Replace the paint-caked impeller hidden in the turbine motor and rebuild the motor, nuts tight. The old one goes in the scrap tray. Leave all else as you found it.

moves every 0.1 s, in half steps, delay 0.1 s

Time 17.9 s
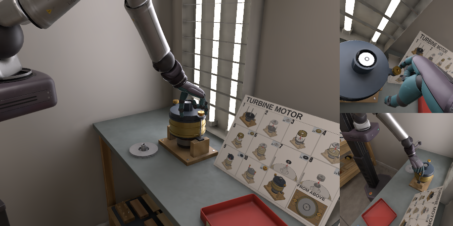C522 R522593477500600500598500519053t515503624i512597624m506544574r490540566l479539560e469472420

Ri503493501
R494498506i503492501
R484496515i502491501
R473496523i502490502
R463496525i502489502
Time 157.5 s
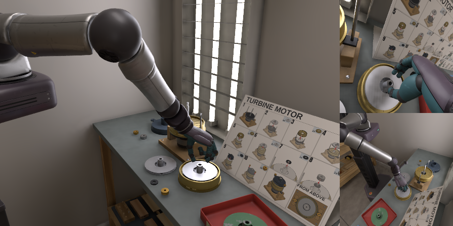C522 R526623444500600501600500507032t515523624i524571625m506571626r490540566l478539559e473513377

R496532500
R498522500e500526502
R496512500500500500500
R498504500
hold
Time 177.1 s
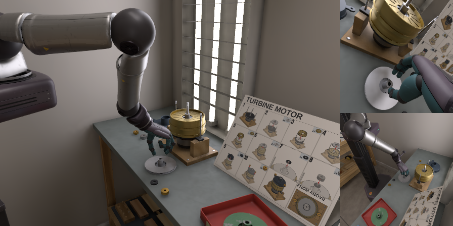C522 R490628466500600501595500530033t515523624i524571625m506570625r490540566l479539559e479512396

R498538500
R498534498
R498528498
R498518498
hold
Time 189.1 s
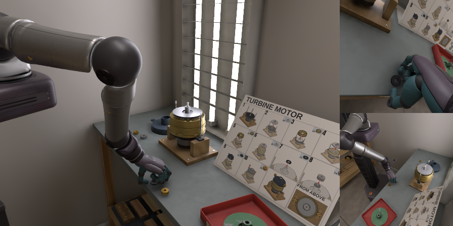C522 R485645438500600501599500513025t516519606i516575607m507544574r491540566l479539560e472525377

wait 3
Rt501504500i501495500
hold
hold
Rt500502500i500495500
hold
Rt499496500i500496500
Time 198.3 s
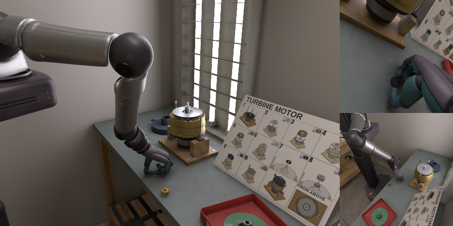C522 R489645454500600499597500523019t516519606i518563608m506543574r490540566l478539560e477524392

hold
Ri500495500
Ri501495500
hold
Rt500502499i500499499
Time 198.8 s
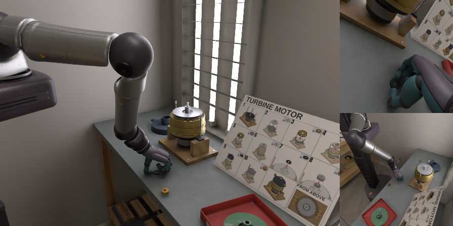C522 R489645454500600499597500523017t516519606i518558608m506543574r490540566l478539560e477524392

Rt500505499i500498498m500500498r500501498l501501498
Rm501500497r500500497
Rl501500497
Ri501495498m500500497r500500497l500500497
Rt500502499i501495498m500500497r500500497
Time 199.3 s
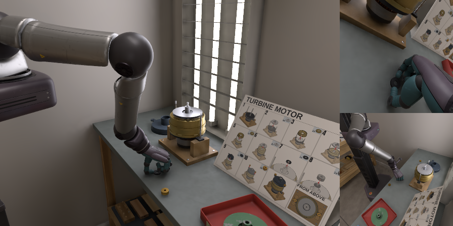C522 R489645454500600499597500523015t516521607i518560608m507544572r490540563l479539557e477524392

hold
Rm500500497r500500497l500501498
hold
Rm500500497r500501498l500501498
hold
R498498500
R500492500m500501498r499501499l500501499
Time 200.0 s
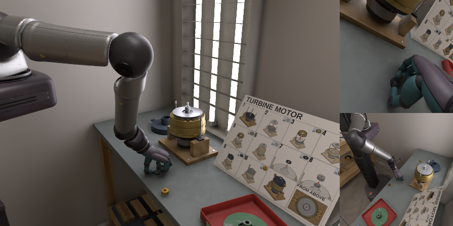C522 R489645454500600499597500523015t516521607i518559608m506544566r490541559l478541553e477524392

R500484500
R500476500
R498470498
R500456500
R500440502
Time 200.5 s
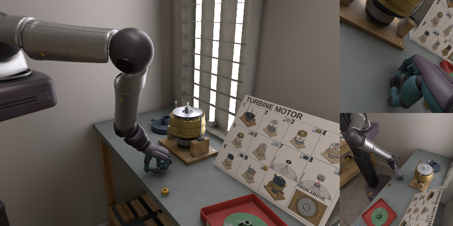C522 R489642454500600499597500523016t516521607i518559608m506545564r490542558l478542552e478521392

R506410508500498500500e498422496
R511386518e496394498
R519370531500496500500e490382506
R527368543t500500499i501496498m500500501r500501500l501499500
R534374557500496502500m500500502r500500501l501499501
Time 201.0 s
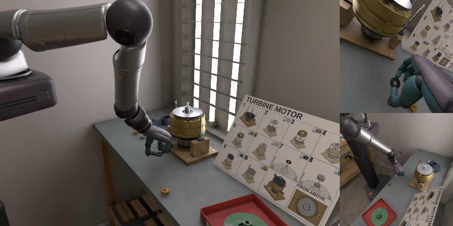C522 R490626456500600500597500524016t516521607i518559608m506545564r490542558l478542552e477504392

R544380567m500499503r500500502l501499502e478384549
R552392580500496500500e480404555
R557402590e482424561
R563414598502496500500e484442568
R567424604e488460572
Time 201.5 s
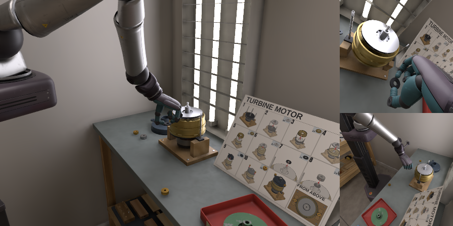C522 R501599471500600499596500527016t516520607i519558608m506544567r490542560l479541554e473482402

R573438608502496500500e496484574
R573452610e502504574
R565478598e510526568
R552498578500498500500
R531508547
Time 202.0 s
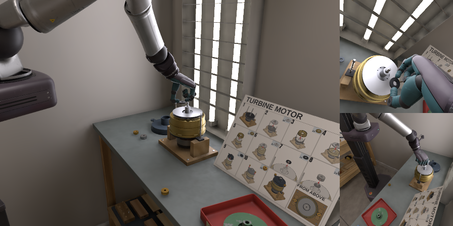C522 R514588491499600500596501529016t516520607i519558608m506544567r490542560l479541554e473479417

Rt500502499i500497499m500500501r500500501
hold
hold
hold
R502506498502500498500
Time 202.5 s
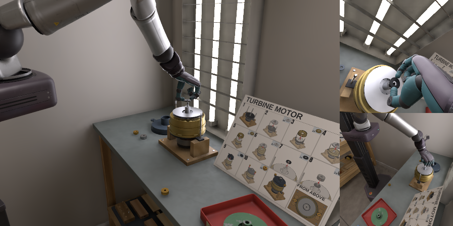C522 R520589500499600500596501529015t517521607i518559608m506544568r490542560l479541554e474482422

R504514496
R504520496
R502522496502500500500
R498522498
R498520498
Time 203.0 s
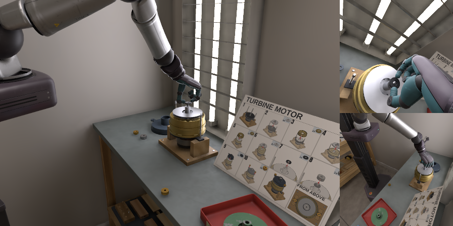C522 R520592499500600501596500529015t517521607i518559608m506544568r490542561l479541554e474484422

R498514500
hold
hold
hold
R500500498t500501500i500498499
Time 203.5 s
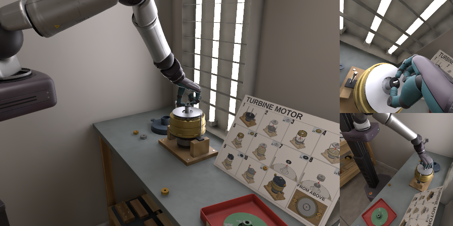C522 R520594499500600501596500529015t517521607i518558608m506544568r490542561l479541554e475486422

Rt500501500i500500501
R500498498t500498500i500502500
R500494498t499496500i500505500
R500476498t498490505i498517499m500500502r500500501l500500501
R496454500t499492507i498517499m500500504r500499503l500500502
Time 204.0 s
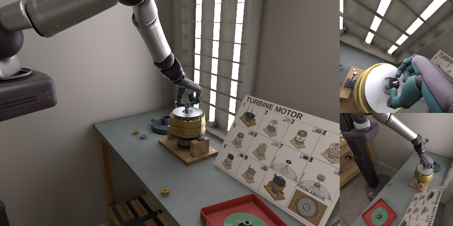C522 R521594499500600501596500529020t516518607i518562608m506544568r490542561l479541554e475486422

R486432506500498500500t499497502m500500504r500498503l500500503e484458488
R472422513500494500500t501504496m500500504r500499503l500500502e480452489
R445438526500492500500t500505495r500500502l500500502e482458501
R421466540500490500500t501503496r500500502e485472518
R400504551500490500500t500501499
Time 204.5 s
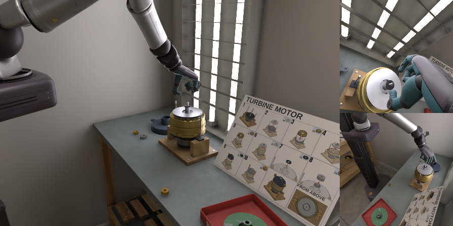C522 R515582502500600501595500532029t516516608i516577607m506543574r490540564l478540558e472478420

R394530555500490500500l500499501
R394552555498488500500r500500501
R396566551498488500500l501499501e506542562
R402576549500488500500e508556564
R407584545500488500500e508566564
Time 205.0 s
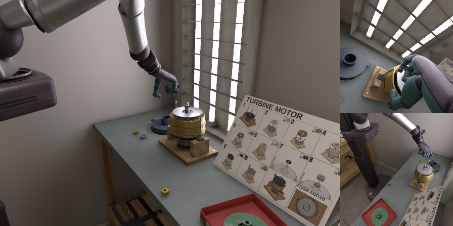C522 R494590513500600500592500540029t516516607i516577607m506543574r490540566l478539559e471479431

R413590543500488500500e506574566
R419596542500488500500e502580568
R425602538500490500500e500588564
R431608532500490500500e494592564
R441614526500490500500e492598556
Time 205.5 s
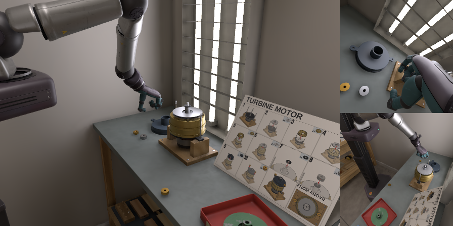C522 R478608522500600500588500547029t516516607i516577607m506543574r490540566l479539559e472495444

R451616523500488500500e491600546
R468610515500490500500
R478596509500490500500
R490564502
hold
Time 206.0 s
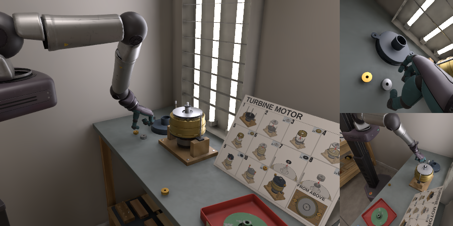C522 R469633526500600499584501554029t516516607i516577607m506543574r490540566l479539559e470514454

hold
hold
hold
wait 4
R500522498
R500544498
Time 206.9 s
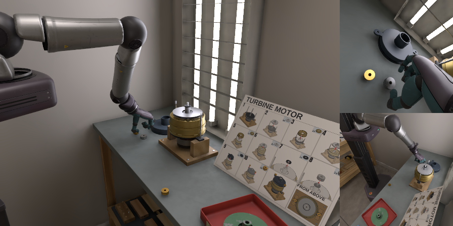C522 R469635526500600500584501554029t516516607i516577607m506543574r490540566l479539559e470517455

R500554498
R500548498
R498530500
R498514498
hold
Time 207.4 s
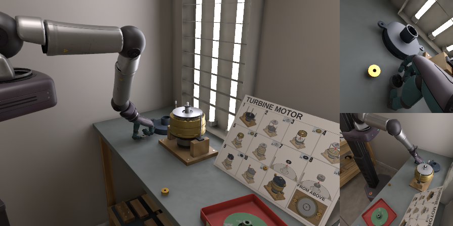C522 R469644526499600499584501554029t516516607i516577607m506543574r490540566l479539559e468524456

hold
hold
Rt501506499i500495500
hold
Ri500495500
Ri501495500
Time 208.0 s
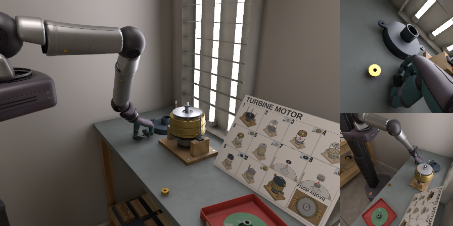C522 R469644526500600500584501554023t516520606i516574607m506543574r490540566l479539559e468525457

Rt500501500i500495500
Rt500499500i501495500
Rt500496500i501495500
Ri501495500
Rt500501500i500499500
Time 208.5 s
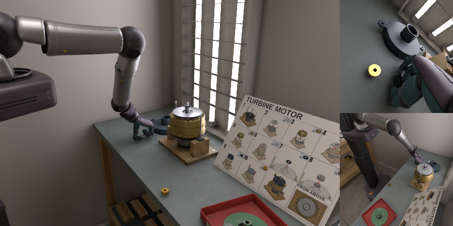C522 R469644526500600500584501554019t517520606i518566608m506543574r490540566l479539559e468525457

Rt500505500i500499499m500500499r500500499l500500499
Rt500508499i500498498m500500497r500500497l500500497
Ri501496498
R500486498t501506499i501493498m500500497r500500497e504496494
R500464498500502500500m500500497r500500497l501501498e508480490
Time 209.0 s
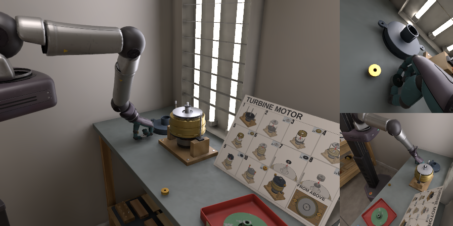C522 R469644526500600500584501554016t517524606i518566607m506543571r490540564l479539557e468525457

R502432498502504500500t500505498m500500497l501501498
R504400496502508500500i501493497m500500497r500500497l501501498
R512378492500510500500m500500497r500500497l500500498
R518368489500512500500e511394470
R529366483500512500500m500500497r500501497l500500498e509398462
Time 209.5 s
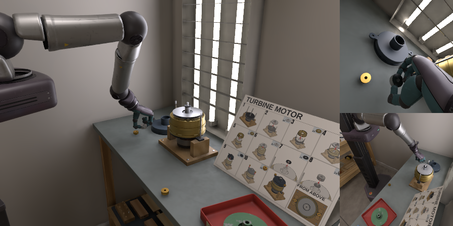C522 R470628526500600500586500551015t517525607i517566608m507544567r490540560l479540554e470514454

R539368475500512500500e507400452
R551374470498512500500e504400446
R563382462498510500500m500501498r500501499l500501499e502406436
R577394454500510500500
R588406449500512500500
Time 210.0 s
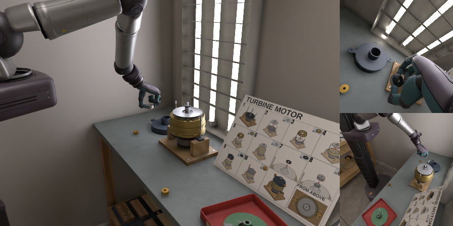C522 R480601520500600500590500543015t517525607i517566608m507544563r490541557l478541552e472492443

R600422443500512500500r499501499l500501499
R606438439500512500500e500456432
R614456433500512500500e504474434
R618472432500512500500e508490438
R614488434500512500500e510504450
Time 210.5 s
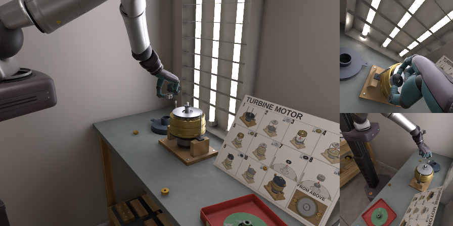C522 R499588510500600500593500536016t517525607i517566608m507545563r490542556l478542551e472480429

R602502441500510500500
R575510456500508500500
R543508473
hold
hold
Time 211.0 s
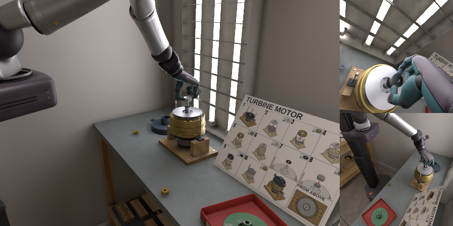C522 R519588499499600500596501529016t517525607i517566608m507545563r490542556l478542551e473482421

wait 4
R496498500
hold
hold
R496504500
R494510500
R494518500
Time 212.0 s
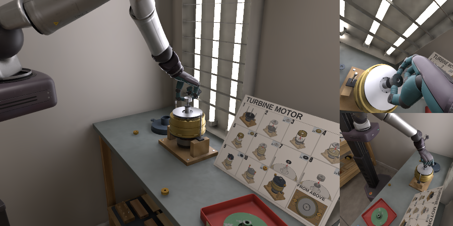C522 R519588499500600500596500529016t517525607i517566608m507545563r490542556l478542551e474482421

R496518498t498505497r500501500
hold
hold
R498500500
hold
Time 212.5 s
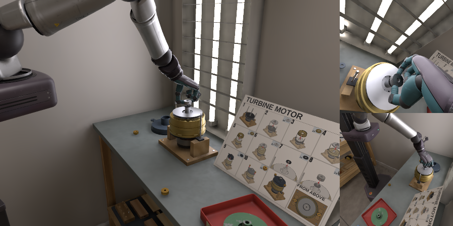C522 R518592499500600500596500529015t516525607i517567608m507545563r490543556l478542551e474484422

hold
Rt500502499i501496499
Rt501500500i500499500
R498496500t500498500i500502500
R498494500t499495501i499504500
R496492500t497490501i498511499m500499503r500499502l500499501
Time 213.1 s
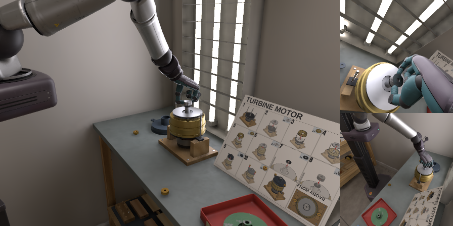C522 R518592499500600500596500529017t516524607i517568609m507545563r490543556l478542551e474484422

R494494498t498485510i498520513m500499506r500499504l501498505
R492494498t500484515i499516516m500500507l500498503
R492494496t502489514m500500506r500499507l501498506
R492492498t503494508i500503505m500500506r500499505
R492492498t502499503r500499505l501499504
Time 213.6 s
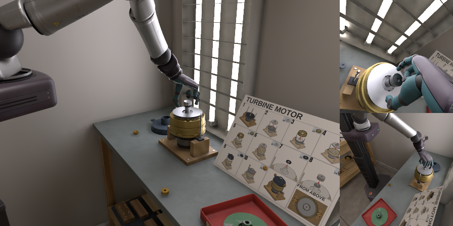C522 R518591499500600500596500529046t515506621i515589624m507544570r490541561l478540555e474483422

R492490498t500499501r500500502
R490490498l500500501
R490490498r500500501
R490492498
R492492498
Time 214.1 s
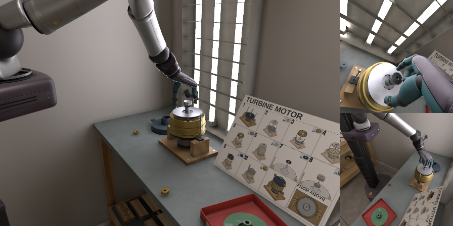C522 R516589499500600500596500529048t516504624i515590625m507544574r490541566l478539559e473481421

R492492498
R492492498
R492494498
R486496496
R480498493
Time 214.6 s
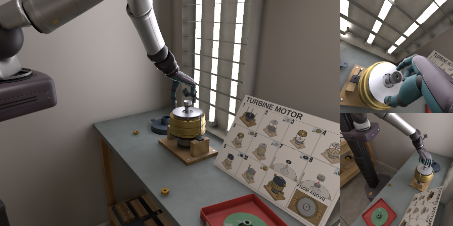C522 R515588498500600500596500529048t515503624i515590625m507544574r490540566l478539559e473480421

R474498489e500498490
R474498485e500498488
R477498475
R477500463
R471500459i500491501
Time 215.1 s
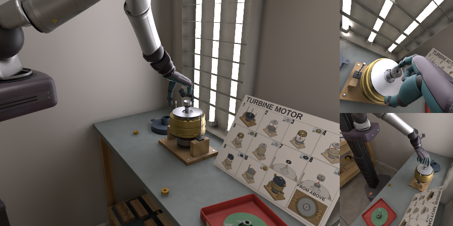C522 R511588497500600500596500529052t515503624i515597624m507544574r490540566l478539559e472479419

R465498465i500487502
R460498489i501485502
R466500511i502486502
R477500531
R491500542i500501500
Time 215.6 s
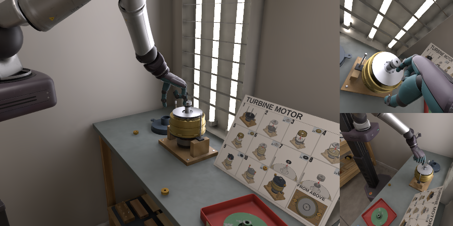C522 R505588492500600500596500529046t515503624i515584626m507544574r490540566l478539559e471476416

R505498544i500505500
R517498543i500509499e507520528
R529498529i500511499
R534498511i500513499
R530498487i499512499
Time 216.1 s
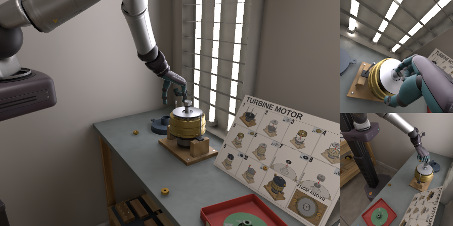C522 R507588501500600500596500530047t516503624i516587625m507544574r490540566l478539559e472479422

R521498467i499508499
R509498452
R496500446
R482498449i497495501
R469498461i497489502
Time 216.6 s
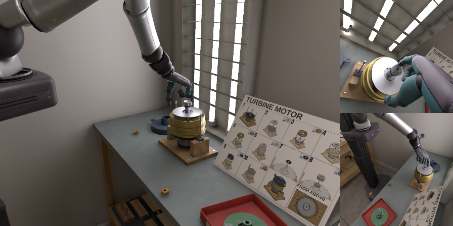C522 R510588494500600500595500530055t516503624i516604623m507544574r490540566l478539559e472478418

R464498485i498485503
R466500507i500485502e500504506
R477500529i502488501
R489500544
R502500550i503498501
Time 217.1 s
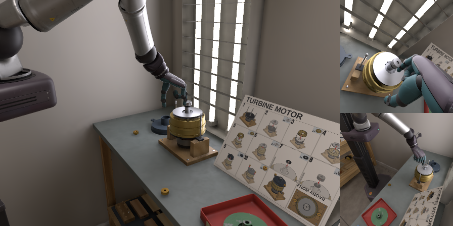C522 R505588492500600500596500529047t515503624i512587625m507544574r490540566l478539559e471476417

R517500549i503504501
R527500531i503508500
R532500511i501511500
R526498487i500510499
R519498467i499510499
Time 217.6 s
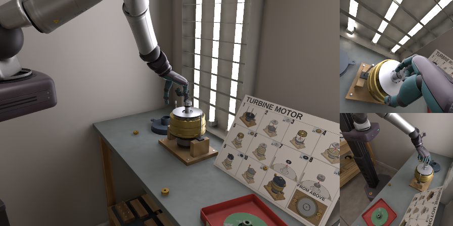C522 R508588501500600500596500530047t515503624i517587626m507544574r490540566l478539559e472479423

R508498452i498507499
R498498444i498504499e499490462
R484498447i497497500e499490466
R471498459i497489502
R462500485i497485503
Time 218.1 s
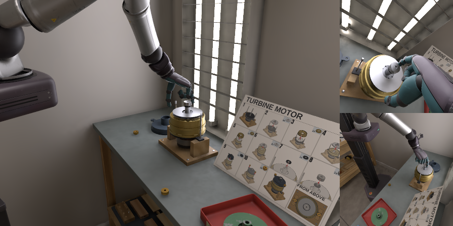C522 R510588493500600500596500530056t515503624i517604623m507544574r490540566l478539559e472477417

R464500509i498484503
R475500533i500486502
R487500546i501492500
R502500550
R515498546i502503500
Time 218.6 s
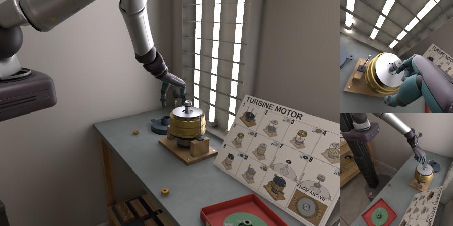C522 R504588495500600500596500529044t516503624i513581626m507544574r490540566l478539559e472477418

R527498531i502507500
R532498511i502511500
R528498487i501512500e504508488
R519498467i500511499e503502474
R508498452i498510499
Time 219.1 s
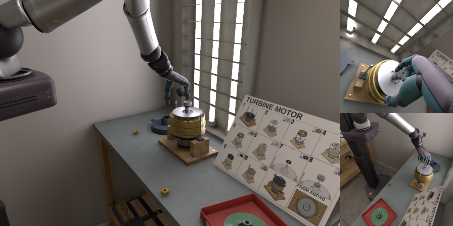C522 R509588500500600500595500530047t516503624i518587626m507544574r490540566l478539559e472479422

R498498444
R484498447i495498500
R471498459i495490502
R462500485i497486502
R466500507i500485502
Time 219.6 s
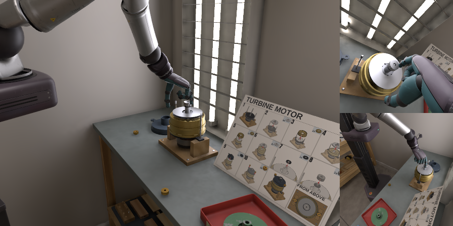C522 R508588491500600500596500529054t515503624i513600624m507544574r490540566l478539559e472477416

R477500531i501489501
R489500544i502494501
R502500550e507520532
R517500547i503503501
R527500531i502508500
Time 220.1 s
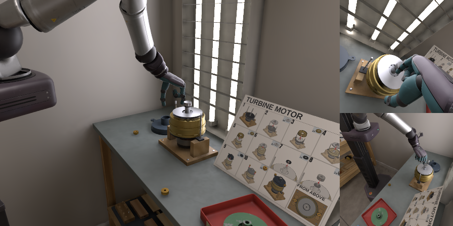C522 R505588497500600500596500529043t516503624i514579626m507544574r490540566l478539559e472478420

R532500511i501511500
R528498487i500510499
R521496471i499510499
R515496468i499509499
Ri498505499
